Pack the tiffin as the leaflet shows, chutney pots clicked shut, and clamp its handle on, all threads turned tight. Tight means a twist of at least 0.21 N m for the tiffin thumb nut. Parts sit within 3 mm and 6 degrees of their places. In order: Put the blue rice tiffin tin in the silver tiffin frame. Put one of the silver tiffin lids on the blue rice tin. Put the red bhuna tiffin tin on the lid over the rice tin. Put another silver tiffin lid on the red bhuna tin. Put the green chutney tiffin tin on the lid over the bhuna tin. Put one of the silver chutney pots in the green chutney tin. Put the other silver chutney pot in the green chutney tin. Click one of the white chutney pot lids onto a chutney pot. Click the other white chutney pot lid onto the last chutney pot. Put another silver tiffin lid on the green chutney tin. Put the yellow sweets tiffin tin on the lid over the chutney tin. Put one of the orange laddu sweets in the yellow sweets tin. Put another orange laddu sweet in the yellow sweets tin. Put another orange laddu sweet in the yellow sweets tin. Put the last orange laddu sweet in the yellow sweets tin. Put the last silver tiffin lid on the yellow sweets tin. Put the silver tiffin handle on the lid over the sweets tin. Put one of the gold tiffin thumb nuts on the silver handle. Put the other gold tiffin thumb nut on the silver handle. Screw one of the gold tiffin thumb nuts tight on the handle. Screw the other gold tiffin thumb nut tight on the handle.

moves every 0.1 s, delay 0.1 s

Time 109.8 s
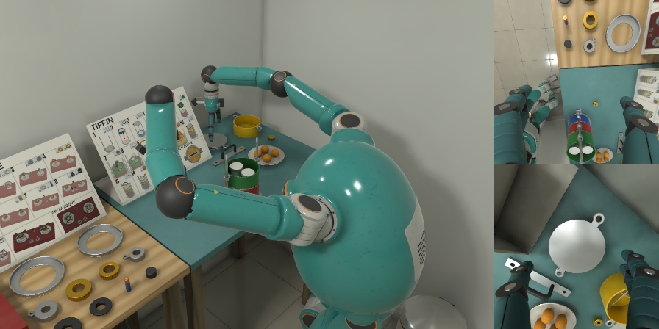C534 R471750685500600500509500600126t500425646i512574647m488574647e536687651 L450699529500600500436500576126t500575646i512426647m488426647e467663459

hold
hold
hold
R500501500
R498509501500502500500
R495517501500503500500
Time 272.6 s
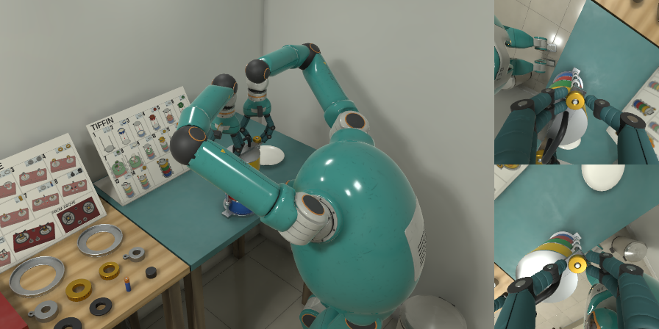C534 R513708596500600501597500523028t500477645i512522647m488522646e557663654 L489710570500600500405500531025t500521644i512479646m488479646e470655498

R500500500499502500500t500504500i500495500m500496500 L500500500500502500500t500498501i500503500m500503500
R500500499500504500500 L500500500500504500500t500502501i500499501m500499501
R500500499500509500500t500501500i500499500m500499500 L500500500500509500500t500493498i500506499m500505499
R500500500500516500500t500507498i500494498m500496499 L500500500500516500500t500483493i500514495m500513495e499501499
R500500500500528500500t500513495i500490496m500492497 L500500500500528500500t500476489i500520492m500519493
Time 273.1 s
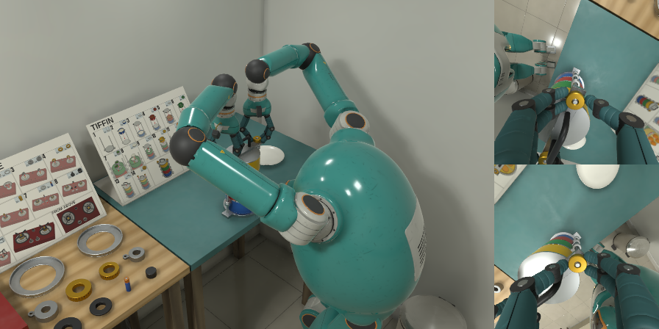C534 R513708596500600500599500512023t500479645i512520647m488519646e557663654 L489710570500600500409500541021t500519645i512481646m488481646e470655498

R500500500500542501500t500508498i500493498m500495499 L501500500500542501500t500479491i500517494m500517494
R500500501500550501500t500508497i500493498m500495499e506491497 L501500500500550501500t500481492i500515495
R500499501501553500500t500509497m500494499 L501500500500553500500t500482492i500513495m500515495
R501500500501554500500m500494498 L501500500499554500500t500483493i500512496m500514496
R501500500500554501500t500511496i500491497m500492497e508490497 L501500500499554501500t500484494i500511496m500512496
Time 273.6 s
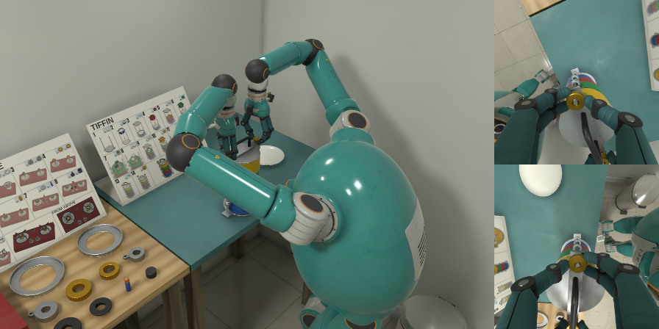C534 R513708596500600501574501433019t500481645i512518646m488517646e559659653 L489710570501600500471500596018t500518644i512484646m488483646e467661499

R501500500500542501500i500490497 L501500500500542501500t500485494i500510496
R501500500500520500500t500512496 L501500499500519500500t500486495i500509497m500511496
R500499500t500511496i500491497m500493498 Lt500487495m500510497
Rt500509497i500493498m500495499 L500500499500500500500t500489496i500507498m500508497
Rt500507498i500495499m500497500 Lt500488495m500509497
